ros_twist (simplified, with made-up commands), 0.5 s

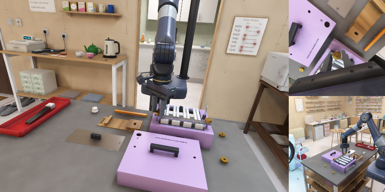R 523 43 987, 0 0 -100, -61 -79 0, 32. Base. Camera 1094 84 1290, -91 -16 -39, -20 98 6

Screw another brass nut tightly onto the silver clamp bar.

twist: {linear: {x: 0.000, y: 0.000, z: -0.001}, angular: {x: 0.00, y: 0.00, z: 2.22}}
gripper: {position: 0.032}
cmd_vel: {linear: {x: 0.000, y: 0.000}, angular: {z: 0.000}}
